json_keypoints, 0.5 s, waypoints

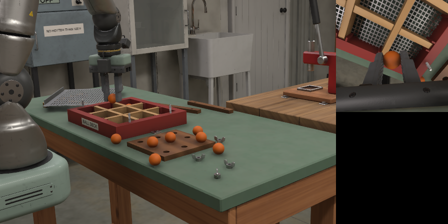R 388 151 98, 0 0 -100, 51 -86 0, 26. Base. Camera -275 -988 369, 58 78 -24, 79 -61 -5
{"arm": {"points": [387.5, 151.6, 217.8, 375.8, 171.0, 97.7, 399.5, 131.5, 97.9]}, "base": [0.0, 0.0, 0.000]}

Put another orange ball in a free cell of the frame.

{"arm": {"points": [386.8, 151.5, 218.0, 377.3, 167.3, 98.0, 396.9, 134.8, 98.1]}, "base": [-0.1, 36.7, 0.000]}
